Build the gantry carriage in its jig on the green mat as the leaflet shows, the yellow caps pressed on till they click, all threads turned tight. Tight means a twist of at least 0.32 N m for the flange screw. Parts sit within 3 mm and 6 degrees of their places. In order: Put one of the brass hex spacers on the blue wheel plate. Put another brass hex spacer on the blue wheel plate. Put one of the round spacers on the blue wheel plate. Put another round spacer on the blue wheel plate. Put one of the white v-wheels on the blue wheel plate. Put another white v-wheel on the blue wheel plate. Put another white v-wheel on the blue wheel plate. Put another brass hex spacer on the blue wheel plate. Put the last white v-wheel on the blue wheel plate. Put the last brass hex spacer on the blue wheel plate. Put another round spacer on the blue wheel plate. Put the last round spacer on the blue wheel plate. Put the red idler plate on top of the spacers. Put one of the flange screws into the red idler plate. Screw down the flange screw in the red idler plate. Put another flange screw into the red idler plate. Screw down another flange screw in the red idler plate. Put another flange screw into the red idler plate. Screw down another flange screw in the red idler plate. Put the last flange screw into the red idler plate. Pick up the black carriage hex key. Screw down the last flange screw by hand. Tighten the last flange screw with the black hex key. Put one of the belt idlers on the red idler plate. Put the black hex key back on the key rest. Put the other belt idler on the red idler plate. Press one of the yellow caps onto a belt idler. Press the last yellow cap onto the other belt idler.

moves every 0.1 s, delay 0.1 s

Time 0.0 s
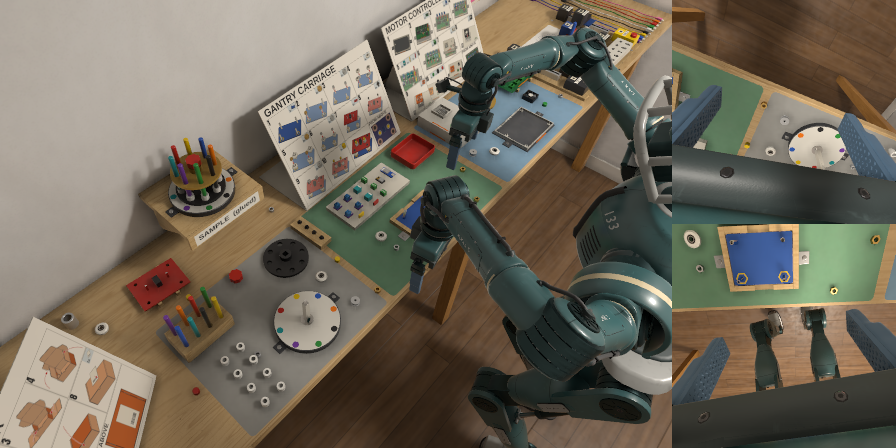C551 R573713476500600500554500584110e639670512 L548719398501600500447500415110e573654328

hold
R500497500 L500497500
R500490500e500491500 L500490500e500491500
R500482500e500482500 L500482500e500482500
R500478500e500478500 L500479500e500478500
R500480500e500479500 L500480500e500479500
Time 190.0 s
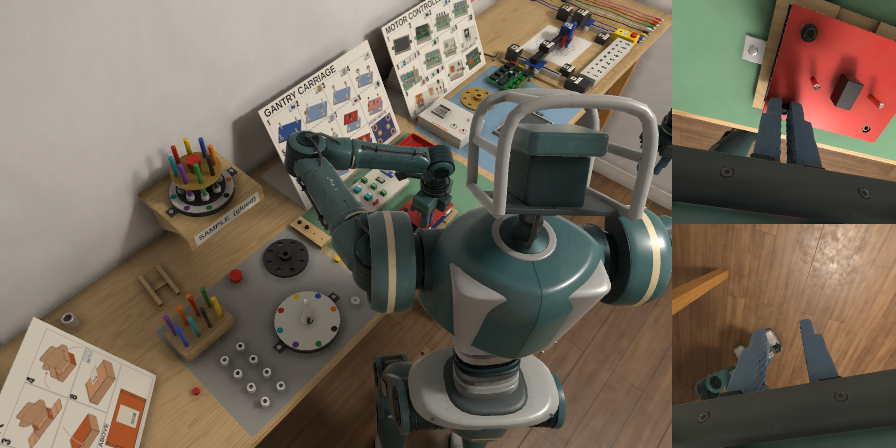C551 R703745492500600500596500473031e706688416 L557760460500600500578500562007e484692453

L500500500499558501500
L500500500499558501500
L500500500500558501500e501496501
L500500500500557501500
L500500500500557501500
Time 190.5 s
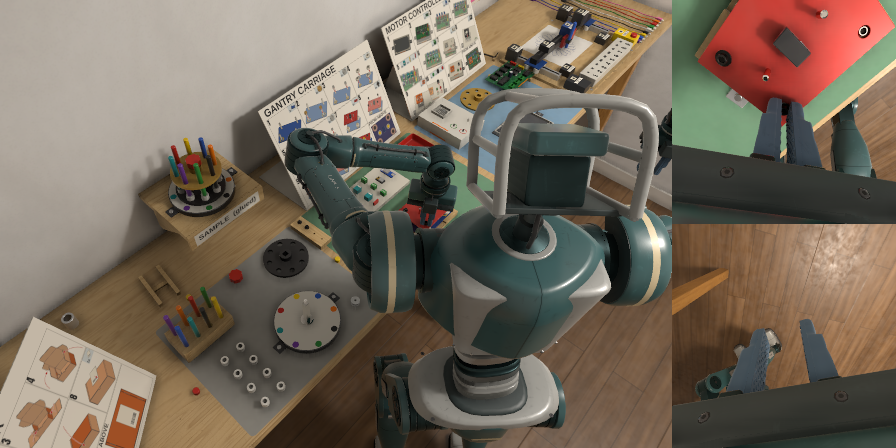C551 R703745492500600500596500473031e706687416 L557760460500600500591500458007e485690453

L500500500500558501500
L500500500500550501510
L500500500500509500507e501497500
L500500500500465499500
L500500500500445499500
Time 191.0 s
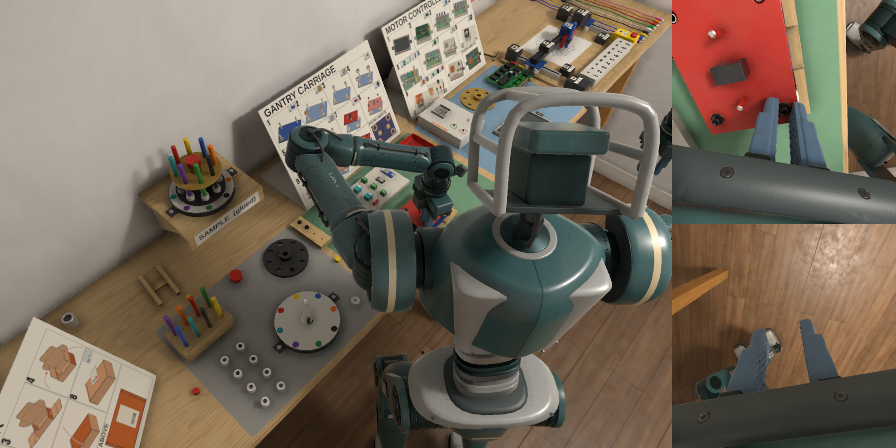C551 R703746492500600500596500473031e706688416 L557761460500600500552500414014e485690453

L499499500500442499500e500502500
L499500500500442499500
L500501500500442499500
L500501500500442499500e500503501
L501500500500442500500
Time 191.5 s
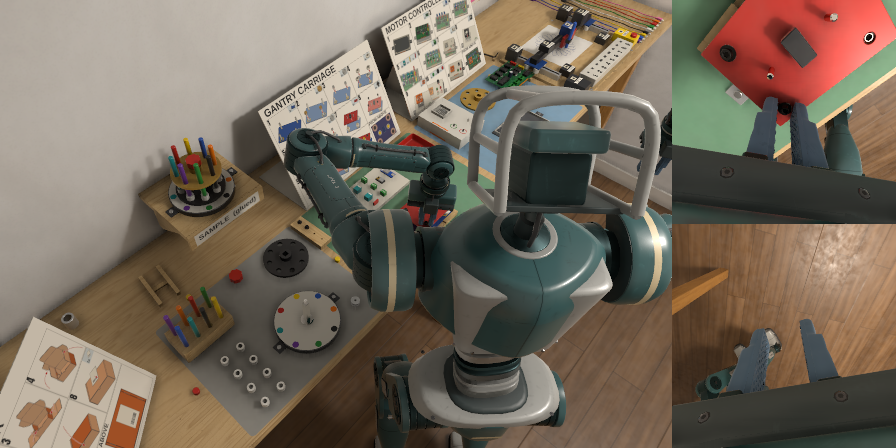C551 R703746492500600500596500473031e706687416 L557761460500600500600500497014e484692453

L501499500500443500500
L500499500500443499500e500501500
L499500500500442499500
L500500500500442499500
L500500499500442500500
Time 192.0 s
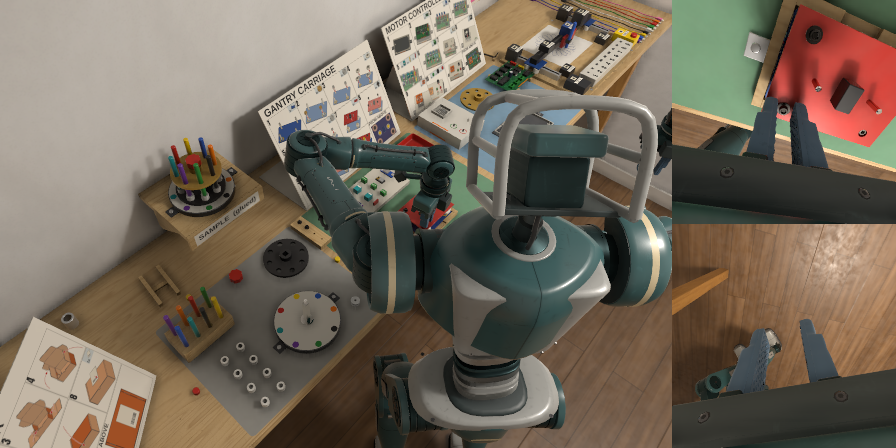C551 R703745492500600500596500473031e706688416 L557760460500600500537500593014e484693452

L500500500500442500500e500503500
L500500500501443499500
L500501500501443499500e498503499
L500501500500442499500
L501500500500442499500e500503500
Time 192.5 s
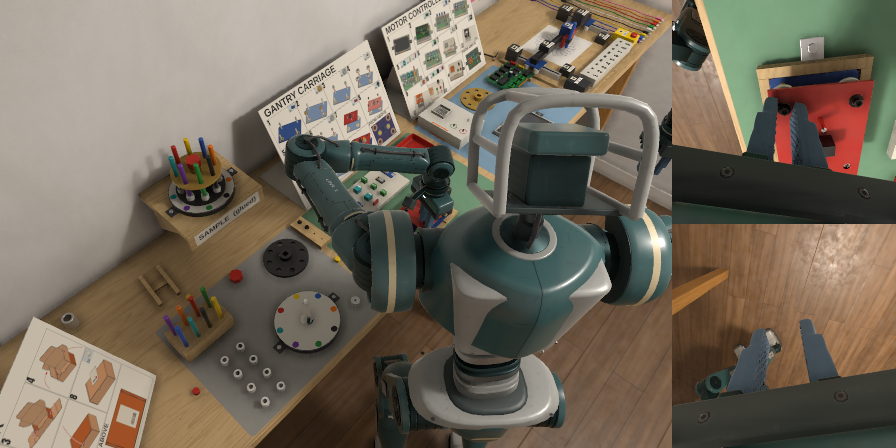C551 R703745492500600500596500473031e706687416 L557760460500600500443500582014e484695452

L500500500500442499500
L500499500500442499500
L500500500500442499500e501503500
L500500500500442499500
L500500500500442499500
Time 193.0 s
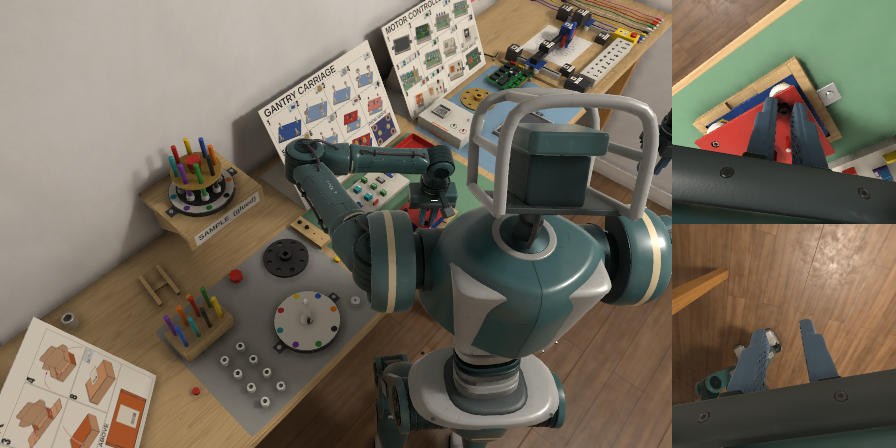C551 R703745492500600500596500473031e706687416 L557761460500600500401500485014e484697452

L500500500500443499500
L500500500500442499500e499504499
L500500500500446500500
L500501500500467500500
L500501500500489500500
